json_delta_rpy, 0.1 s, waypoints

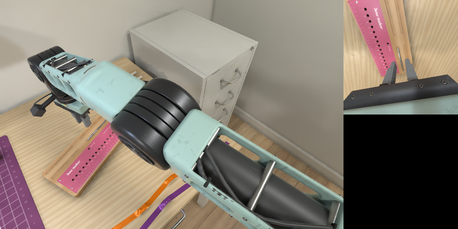R 932 26 855, 5 2 -100, 93 36 5, 24. Camera 452 60 1352, 47 -42 -78, -67 -74 -1

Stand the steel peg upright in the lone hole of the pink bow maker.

{"arm": {"position": {"x": 0.0, "y": -0.2, "z": -20.0}}}
